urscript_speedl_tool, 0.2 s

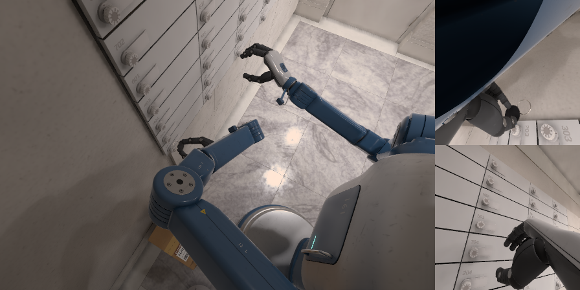R 135 762 707, -75 50 42, -13 -75 65, 60, tips 21 26 176, 30 107 178, 5 107 178, -18 108 173, -39 111 155. L -121 850 353, -91 21 35, 23 -45 86, 12, tips 21 -42 177, 22 -88 178, 9 -64 89, -14 -61 79, -31 -59 72. Camera 1823, 1 92 40, 100 -1 0

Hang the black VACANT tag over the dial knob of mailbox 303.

speedl(in_tool([0.000, 0.000, 0.000, 0.00, 0.00, 0.00]), a=5) # right
rq_move(142) # right
set_thumb([0.000, 0.000, 0.000]) # right
set_index([0.000, 0.000, 0.000]) # right
set_middle([0.000, 0.000, 0.000]) # right
set_ring([0.000, 0.000, 0.000]) # right
set_little([0.000, 0.000, 0.000]) # right
speedl(in_tool([0.029, 0.066, 0.015, -0.44, -0.05, 0.54]), a=5) # left
rq_move(255) # left
set_thumb([0.000, 0.000, 0.000]) # left
set_index([0.000, 0.000, 0.000]) # left
set_middle([0.000, 0.000, 0.000]) # left
set_ring([0.000, 0.000, 0.000]) # left
set_little([0.000, 0.000, 0.000]) # left
